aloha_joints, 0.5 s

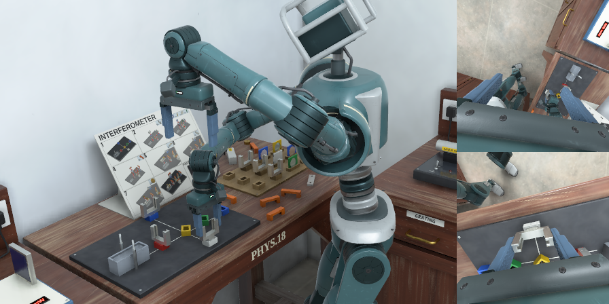R joints 65 5 -83 88 -115 93 -64, 401 54 921, 0 0 -100, 58 81 0, 65. L joints 160 61 -127 94 -58 115 -89, 360 378 1329, 0 1 -100, 89 -46 0, 110. Torso joints 476. Base. Camera 90 1652 1824, 14 -91 -38, -99 -12 -7
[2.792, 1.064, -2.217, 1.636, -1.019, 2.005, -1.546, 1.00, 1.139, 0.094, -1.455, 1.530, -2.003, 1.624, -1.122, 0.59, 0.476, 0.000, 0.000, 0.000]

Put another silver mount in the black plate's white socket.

[2.792, 1.064, -2.217, 1.635, -1.019, 2.005, -1.547, 1.00, 1.129, 0.093, -1.464, 1.519, -2.012, 1.609, -1.128, 0.50, 0.476, 0.000, 0.000, 0.000]
